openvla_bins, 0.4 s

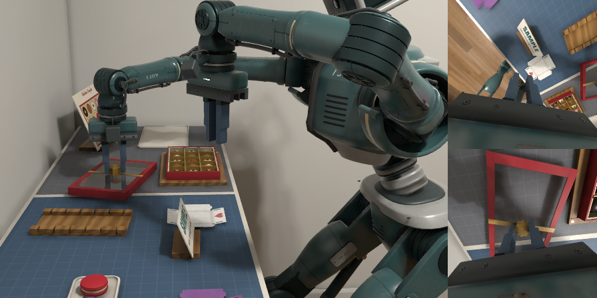R -262 45 1270, -2 95 31, 98 -4 19, 26. L -14 -25 965, -1 96 29, -72 -21 66, 16. Base. Camera 467, 2 -95 -30

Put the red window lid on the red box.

166 98 144 127 114 124 0 128 128 128 128 128 128 37 128 128 128
